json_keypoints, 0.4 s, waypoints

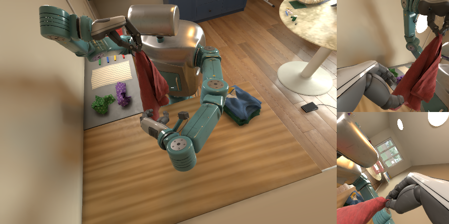R 414 71 507, -16 52 -84, -69 55 47, 0, tips 14 38 124, 21 50 125, 4 45 124. L 532 164 326, -82 -25 -52, -29 96 -1, 37, tips 15 -21 124, 21 -73 126, 4 -73 125. Base. Camera 789 379 818, -46 -30 -83, -39 91 -12
{"right": {"points": [433.2, 8.0, 608.1, 421.4, 65.2, 502.8, 407.5, 76.1, 512.2], "thumb": [14.1, 38.3, 124.3], "index": [21.5, 49.7, 125.4], "middle": [4.1, 45.0, 124.1]}, "left": {"points": [630.3, 193.5, 388.6, 524.2, 191.3, 325.7, 540.6, 136.3, 326.1], "thumb": [15.2, -20.7, 124.3], "index": [21.2, -72.8, 125.7], "middle": [4.0, -73.4, 125.5]}, "base": [0.0, 0.0, 0.000]}

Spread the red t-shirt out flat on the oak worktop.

{"right": {"points": [433.2, 7.9, 608.2, 421.3, 65.1, 502.9, 407.4, 76.0, 512.3], "thumb": [20.4, 76.6, 102.1], "index": [18.0, 23.8, 110.6], "middle": [5.5, 33.7, 116.8]}, "left": {"points": [623.8, 195.4, 384.9, 517.3, 191.0, 322.7, 534.7, 136.3, 323.3], "thumb": [15.4, -21.0, 124.3], "index": [21.2, -72.9, 125.8], "middle": [4.0, -73.6, 125.6]}}
